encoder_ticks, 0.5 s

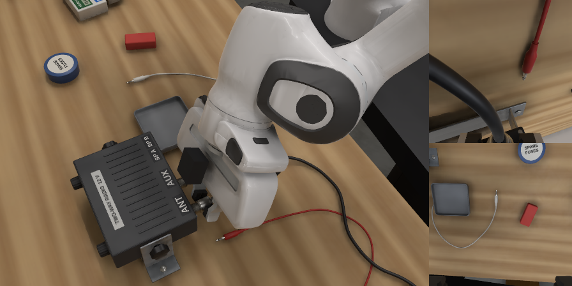R joints 4 -4 -2 120 6 59 -185, 608 -321 288, 9 10 -99, 9 -99 -9, 80. L joints 76 36 -42 115 -15 29 54, 601 25 57, 42 29 -86, -7 95 29, 27. Camera 714 293 619, -24 -52 -82, -92 38 3
2098,2000,2028,3408,2115,2721,-59,80,2909,2454,1575,3360,1879,2383,2665,27

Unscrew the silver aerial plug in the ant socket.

2098,1999,2028,3409,2115,2720,-59,80,2964,2589,1548,3194,1800,2684,2638,0
